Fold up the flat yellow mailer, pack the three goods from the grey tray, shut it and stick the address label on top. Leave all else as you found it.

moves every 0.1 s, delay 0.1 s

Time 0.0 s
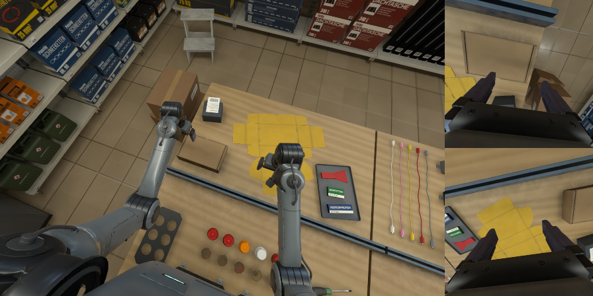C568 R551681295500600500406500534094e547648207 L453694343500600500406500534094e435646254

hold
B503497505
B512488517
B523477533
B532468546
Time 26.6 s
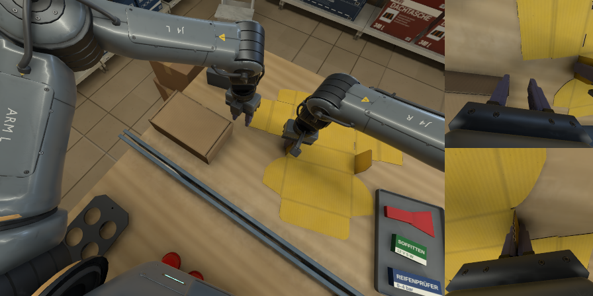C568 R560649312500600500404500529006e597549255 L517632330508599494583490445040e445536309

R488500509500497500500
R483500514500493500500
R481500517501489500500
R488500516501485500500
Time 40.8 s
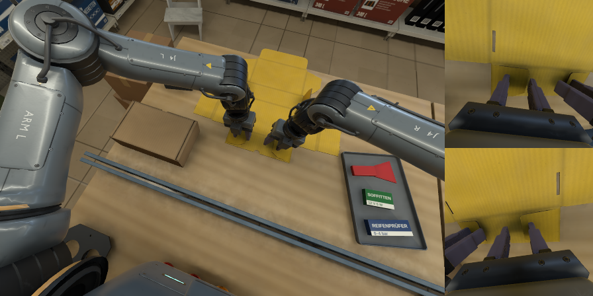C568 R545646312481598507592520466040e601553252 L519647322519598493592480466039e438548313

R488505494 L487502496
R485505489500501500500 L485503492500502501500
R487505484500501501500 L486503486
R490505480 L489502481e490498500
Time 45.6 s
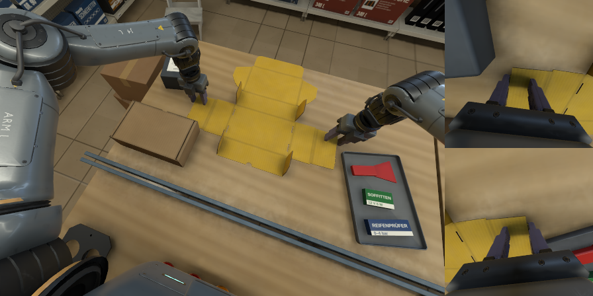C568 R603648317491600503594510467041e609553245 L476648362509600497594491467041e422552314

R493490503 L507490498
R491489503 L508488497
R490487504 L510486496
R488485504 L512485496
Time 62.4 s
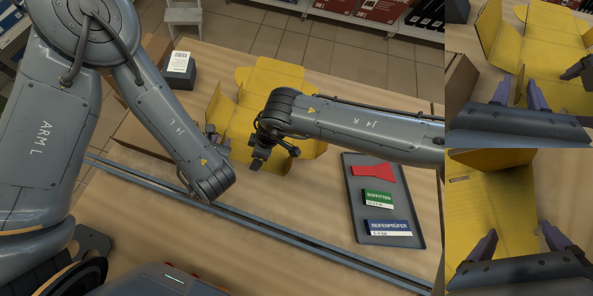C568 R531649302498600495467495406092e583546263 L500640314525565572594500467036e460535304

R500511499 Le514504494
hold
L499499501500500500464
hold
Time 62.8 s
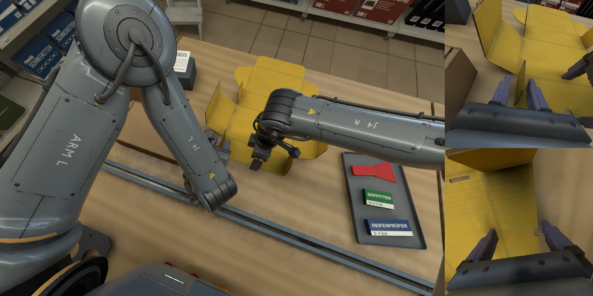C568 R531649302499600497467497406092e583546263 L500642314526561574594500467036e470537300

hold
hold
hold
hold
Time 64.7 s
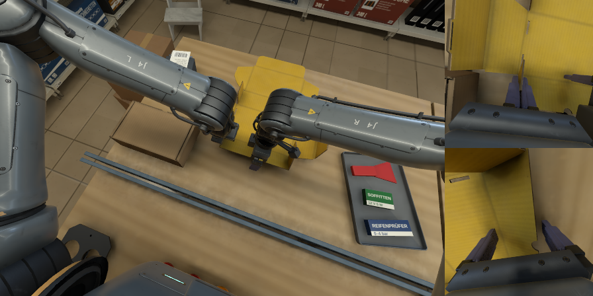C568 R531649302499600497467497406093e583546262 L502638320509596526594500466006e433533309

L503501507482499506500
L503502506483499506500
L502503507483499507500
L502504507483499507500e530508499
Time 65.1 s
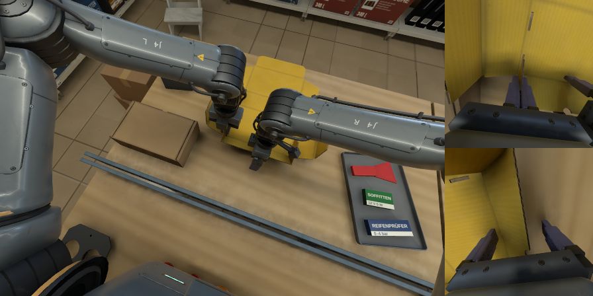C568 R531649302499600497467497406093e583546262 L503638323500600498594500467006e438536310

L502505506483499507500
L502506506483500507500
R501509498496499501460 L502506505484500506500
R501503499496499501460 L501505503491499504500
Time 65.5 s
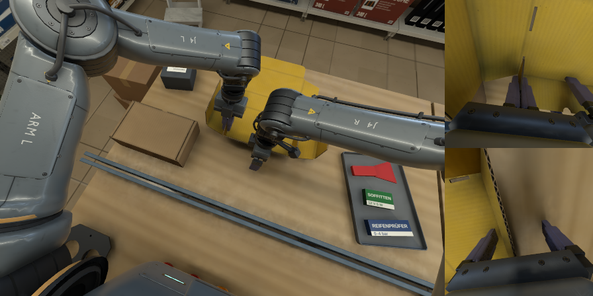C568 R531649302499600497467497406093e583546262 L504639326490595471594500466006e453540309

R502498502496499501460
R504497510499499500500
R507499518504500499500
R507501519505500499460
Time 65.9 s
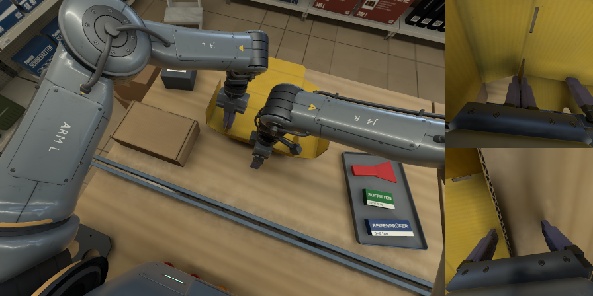C568 R532648304499600495468495405084e582546263 L505639327487592463594500467006e460543307

R506502516505500498460 L500504500501500500538
R503501509503500499460
R501500503501500500460
hold
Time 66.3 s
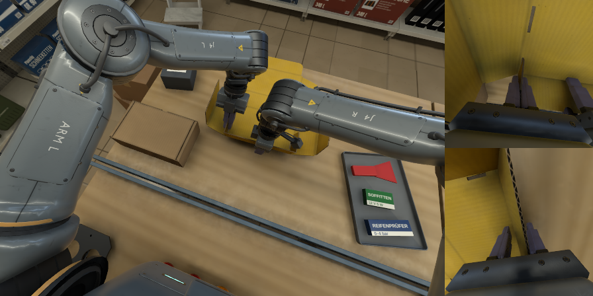C568 R534649310500600501468501405027e582546263 L505639327488592463594499467006e459543307

hold
hold
hold
hold
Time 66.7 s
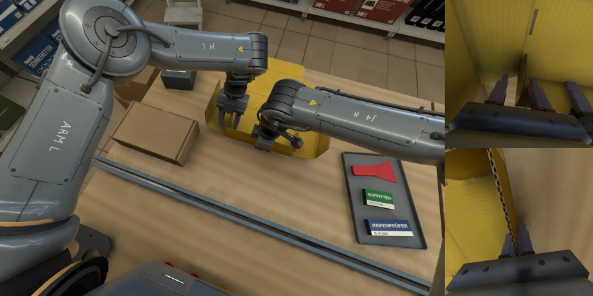C568 R534648311501600502467502405007e582546263 L505640327487592463594500467044e459543307

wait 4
R499502499
hold
hold
hold
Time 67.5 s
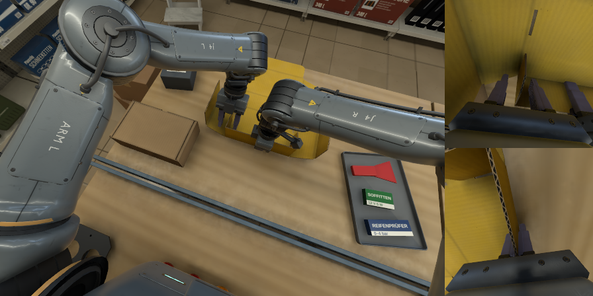C568 R534649311501600502467502406007e582546263 L505640327487592463594500467044e459543308

R500503499 L503483511513500496500
R500505499 L507466523526498492540
R499507499 L509464530526489492540
R499509499 L510475530519479495540
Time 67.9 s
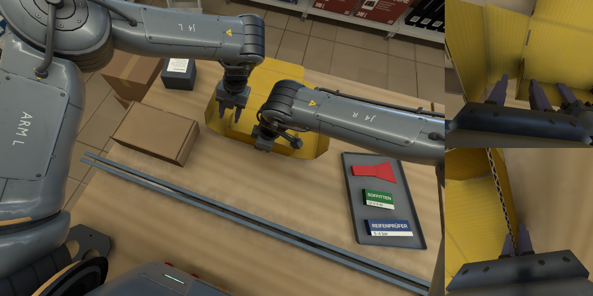C568 R534649311501600502467502406007e582546263 L507631334495599486595501470044e450536308

R499511499 L509486528511472498540
R499513499 L507495525505468500530
L506499523501466500500
L506500523500466500500
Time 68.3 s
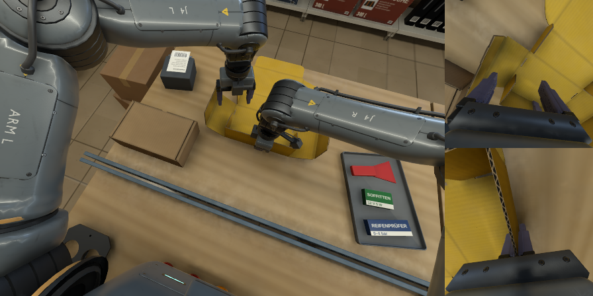C568 R534649311500600502467502406007e581546263 L511625346500600500599500514088e448535308

L506500523500467500500
L506500522500467500500e524512497
L505500522500466501500e527512494
L506500523500466501500e532512491
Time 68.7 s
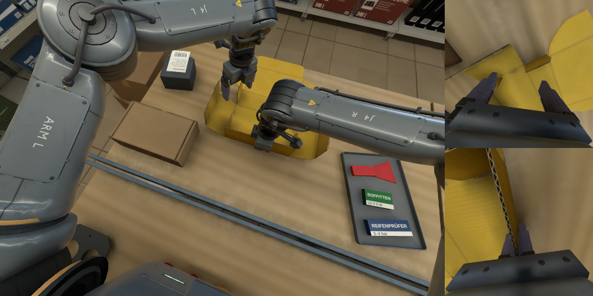C568 R534649311500600502467502406007e582546263 L514625356500600500579500561088e456541308

L506503523500466500500e537518489
L505507522501468500500e536525488
L504520516501477500500e527530491
L502532510501486500500e517532494
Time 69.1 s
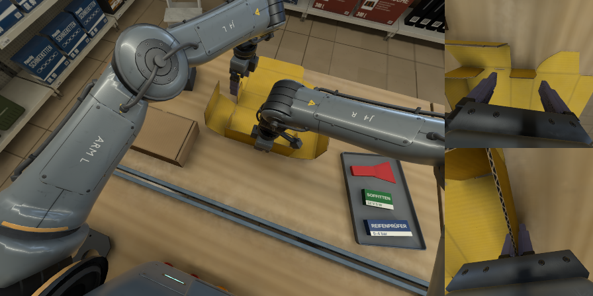C568 R534649311500600502467502406007e581547263 L516628365500600500541500591088e472550303

L499534505500493501500e510527497
R499514499 L499528502e504517500
L499516500e500508501
Le499502501
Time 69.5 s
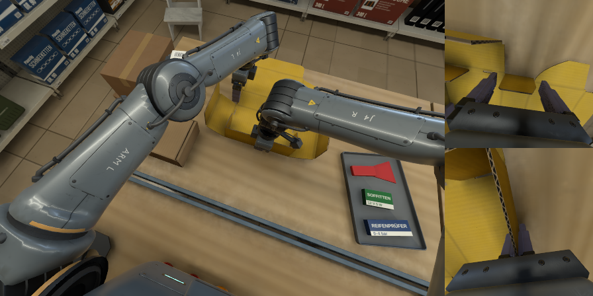C568 R534649311500600502467502406007e581547263 L517641367500600499533501594088e477561302

hold
hold
hold
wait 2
L497500499
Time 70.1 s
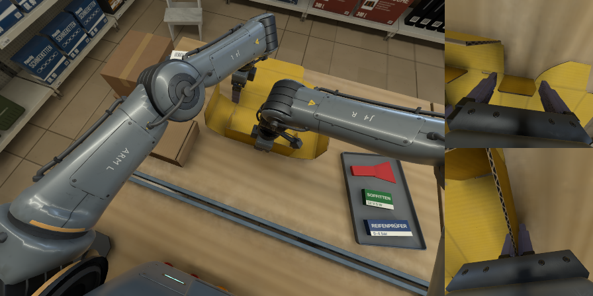C568 R534649311500600502467502406007e581546263 L517641367500600500533500594088e477561302

hold
hold
hold
L499504500
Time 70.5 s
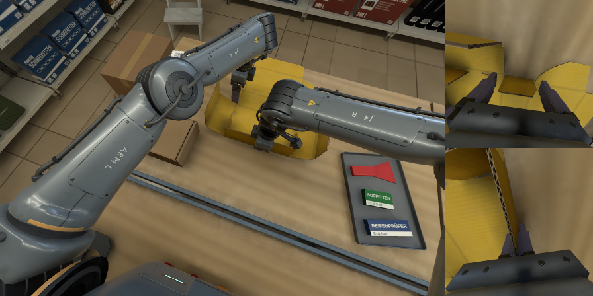C568 R534649311500600502467502405007e581546263 L517641367500600500533500594088e476561302

L499507500
L498507497500500499500
L496503494
L495500493
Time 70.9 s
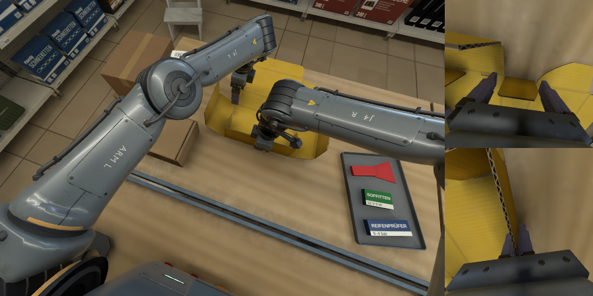C568 R534649311500600502467502405007e581546263 L516643367501600500533500594088e475562303

L496499492e488496506
L497498493e490496505
L497498492e491494504
L496495491499500501500e492493503
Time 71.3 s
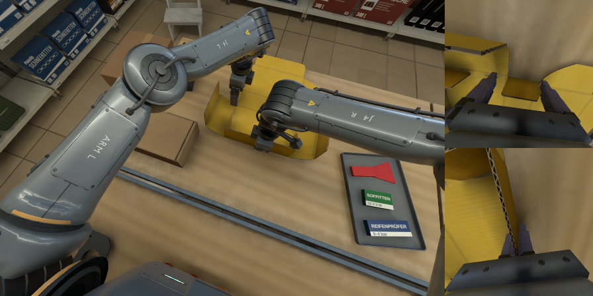C568 R534649310500600501467501405007e581547263 L516642365501600501533499594089e470559306

L495493489
L494491486
L493490483
L492491480e482481504
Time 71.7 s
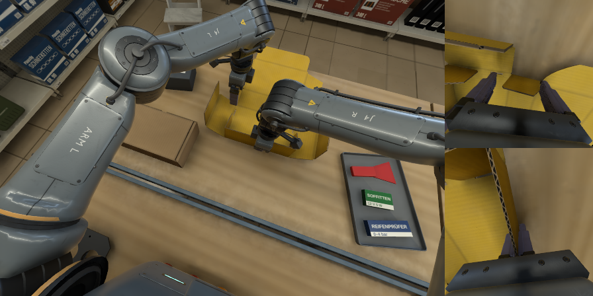C568 R534649310500600501467501405007e581547263 L515637362501600502533497595090e464554307

L491493477
L490495475
L490498474e482487502
L489502472e483487501
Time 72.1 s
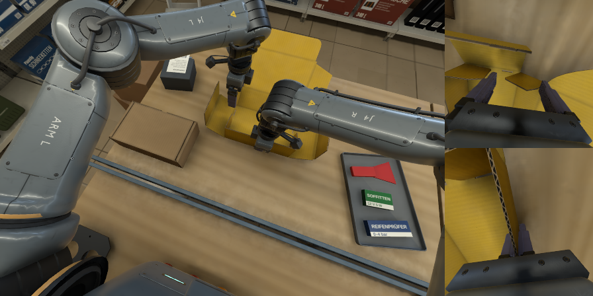C568 R534649310500600501468501405007e581547263 L513631356502600503532497595089e455547309

L488504472
L488508473
L489511475
L490514477
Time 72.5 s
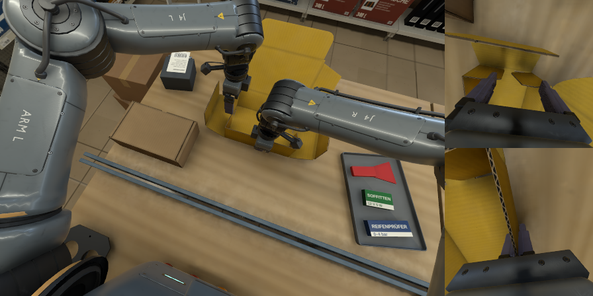C568 R534649310500600501468501405007e581547263 L510630347502600504533496594089e446541310

L491516479496501502491
L494516484
L498515490495500502486
L500515491
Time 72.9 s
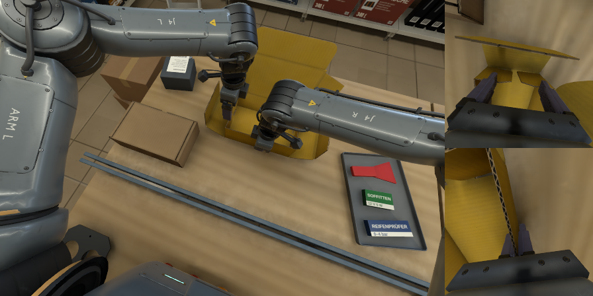C568 R534649310500600502467502405007e582546263 L508630342502600504533496594087e441541311

L500515493
hold
hold
L499513497
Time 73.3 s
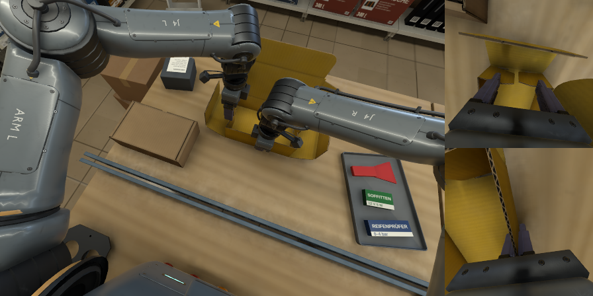C568 R534649311500600500467500405007e581547263 L509631341501600501533499594074e443542311

hold
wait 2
R499514498501500499523
hold
hold
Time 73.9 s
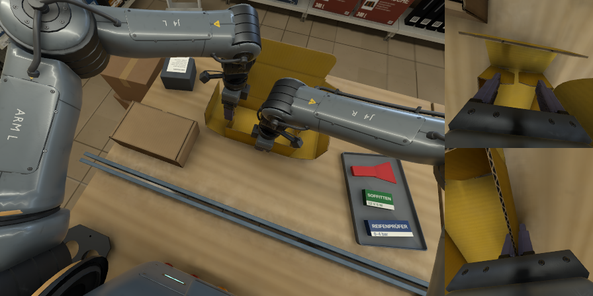C568 R534649311500600500467500405007e581547263 L509631341501600501533499594074e443542311

hold
hold
hold
hold
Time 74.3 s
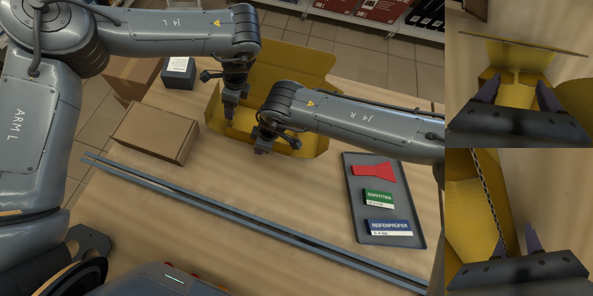C568 R534649309500600500468500405028e581547264 L509631341501600501533498595074e443542311

hold
R502498505
R502476506
R501454504501500500500e502471491
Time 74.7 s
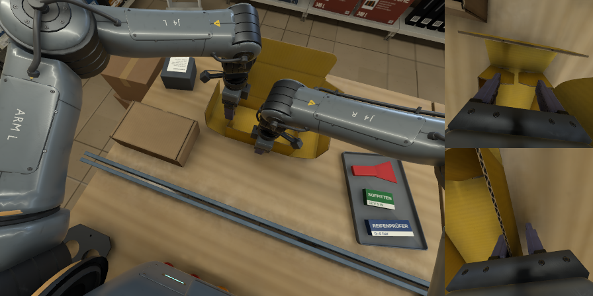C568 R534647310501600501467501405030e582546263 L509631341502600501533498594073e443542311

R501445501501499500500e502465488
R510452502503490498540e504467485
R526464506507474495500
R537475509510463492500
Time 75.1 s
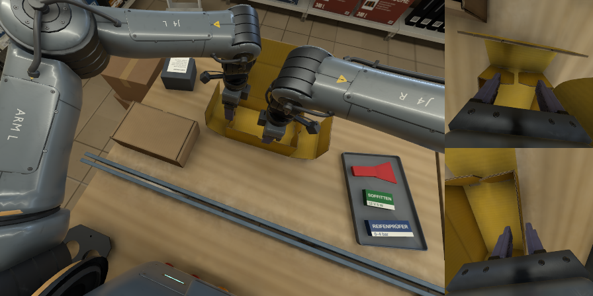C568 R537626312502600506479506402030e583533258 L509631341502600501533498594073e443542311

R541482511512459491500
R540486511513458491500e528484470
R540487511513458491500e531487467
R540486510513457491500e533493465
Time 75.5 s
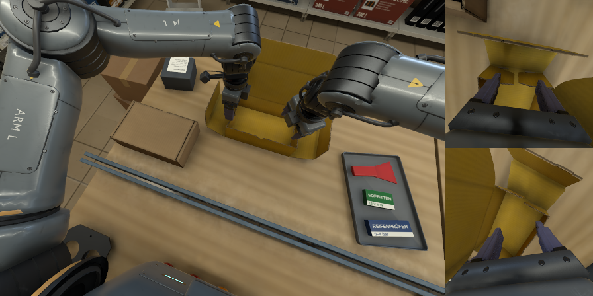C568 R553618317506597524533521408070e593524247 L509631341502600501533498594074e443542311

R539486510513457491500
R540489507513461494500e544517458
R543494502513469500500e552535452
R546501494512480508500e550543446
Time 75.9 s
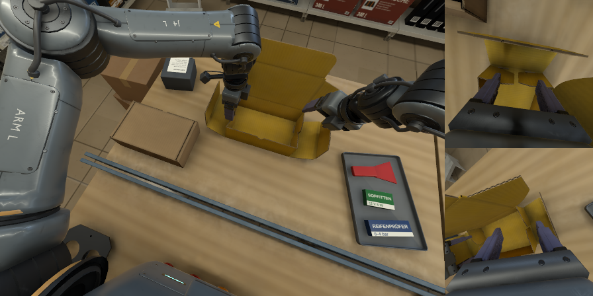C568 R573612322492589546585530456070e609525230 L509631341502600501533498594073e443542311

R547508487510491516500e542546443
R545514484509497520500e532549447
R542519484508500520500e522544454
R531530488505500516500
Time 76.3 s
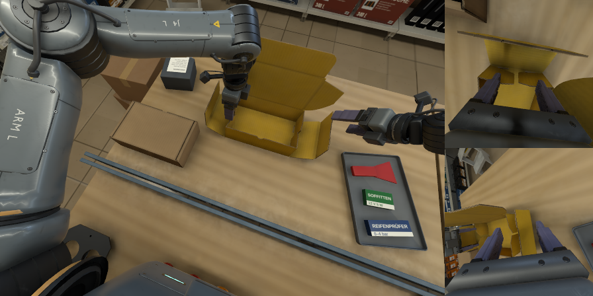C568 R593616317466576556579555473070e628545207 L509631341502600501533498594073e443542311

R512544494502500508500
R495540501
R484520504
R478502507
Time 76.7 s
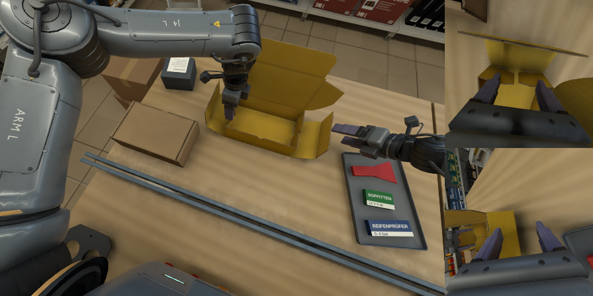C568 R596631316458570558573564475070e631556202 L509631341502600501533498594073e443542311

R473496508
R470497509500500500500 L498512497499500502496
R469500509
R470505508e494498520
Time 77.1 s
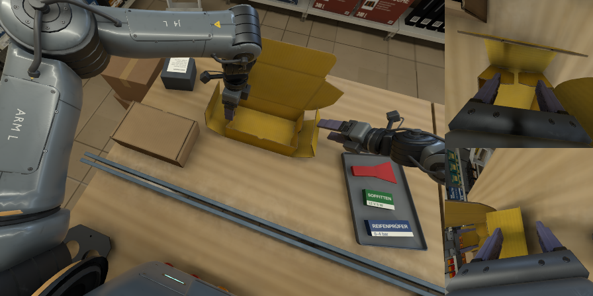C568 R584630320459570559573564475070e629556208 L509631341501600502533498594074e443542311

R473509507e494498519
R473508508499500498496
R472504508498500493500
R472501508496500489489
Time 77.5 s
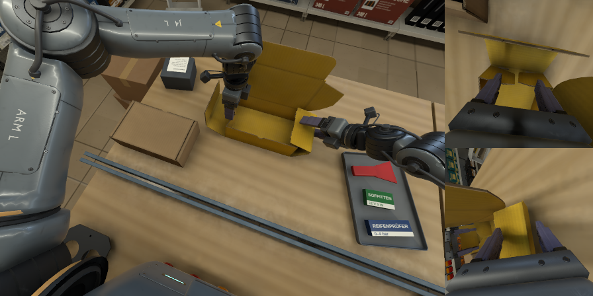C568 R572632324460571558574562474070e627555217 L509631341501600501533499594070e444542311

R476502507494500485500
R482503505494500482491
R489504502494500482500
R494505500494500482490
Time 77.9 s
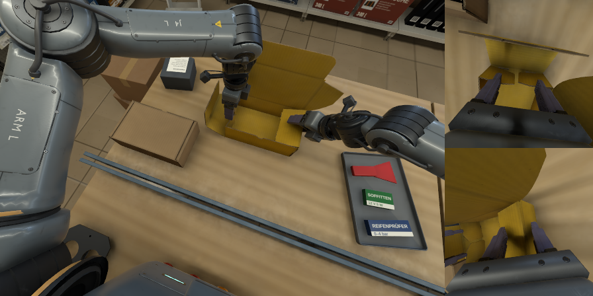C568 R564633327480583552587540470051e618548231 L509631341500600501533499594071e444542311

R497510499493499481500e469481532 L499512497499500500500
R498512499493499481490
R501513498493500482487 L498512498
R500515498495500487490
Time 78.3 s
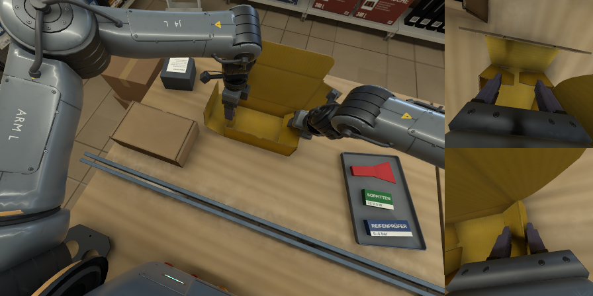C568 R565636326506590543594509467031e605540245 L509631341501600501533499594070e443542311

R500517498
R502520497499500499493
R506524495
R506524495499500500477
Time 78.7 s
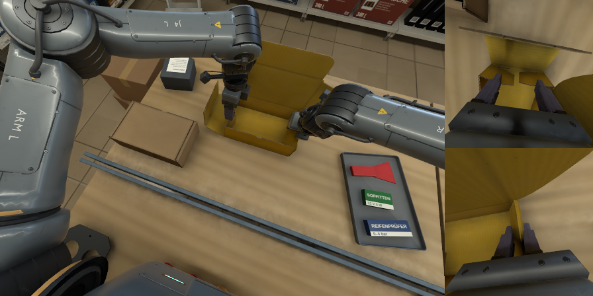C568 R567639326514590541595500468023e599540250 L509631341501600501533499594070e443542311

hold
hold
hold
hold
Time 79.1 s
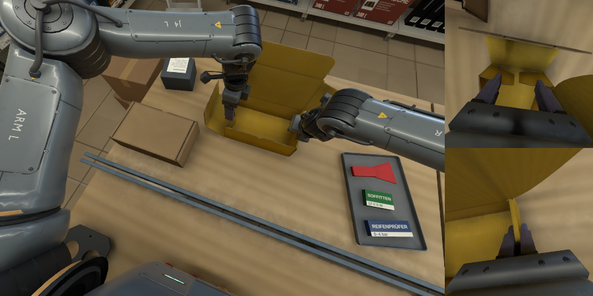C568 R568641326513590541595501468013e601541249 L509631341501600501533499594070e443542311

hold
R502519496499500500508 L497509498
R502525496 L497507498
R502530496 L497506498
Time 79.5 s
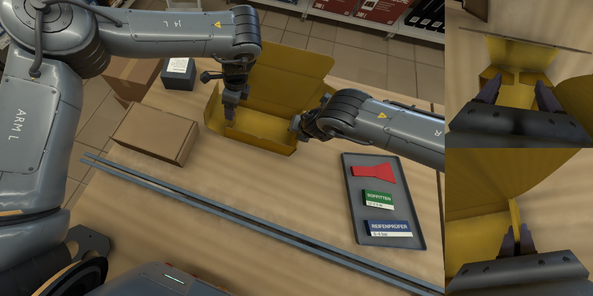C568 R567641326513590541595501468013e601541249 L509631341501600501533499594070e443542311

R502535495498500499500
R501525496499500499508e502519504
R500523497501500500508e505521502
R501521498e505517501
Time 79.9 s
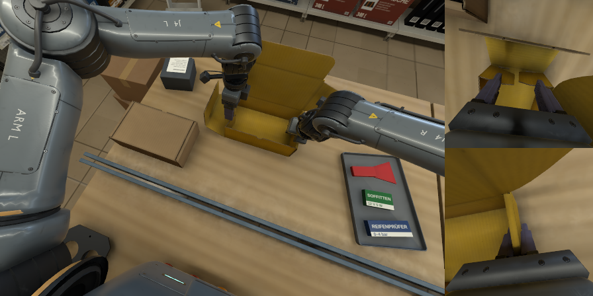C568 R568646325513592537594500467014e600545251 L509631341501600501533499594070e443542311

R501520499504499498530
R501518499
R501514499
R501509499
